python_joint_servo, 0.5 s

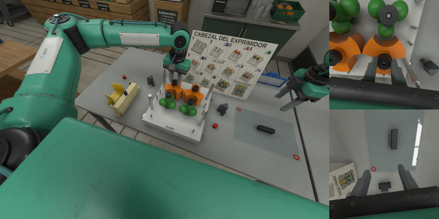R joints 113 62 -111 109 -80 86 -50, 541 -347 1000, -1 0 -100, -100 -9 1, 59. L joints 95 34 -93 106 94 -88 -117, 550 109 971, -1 0 -100, 16 99 0, 27. Torso joints 601. Base. Camera 122 21 1378, 51 17 -84, 32 -95 0
right.servo_j([1.974, 1.077, -1.946, 1.904, -1.397, 1.496, -0.871])
right.gripper.move(0.059)
left.servo_j([1.659, 0.592, -1.627, 1.849, 1.643, -1.541, -2.047])
left.gripper.move(0.027)
torso.move(0.601)
base.move(0.000, 0.000, 0.000)

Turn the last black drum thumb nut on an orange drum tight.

right.servo_j([1.940, 1.033, -1.948, 1.916, -1.412, 1.457, -0.818])
left.servo_j([1.654, 0.589, -1.630, 1.847, 1.639, -1.539, -2.068])
left.gripper.move(0.042)
torso.move(0.604)
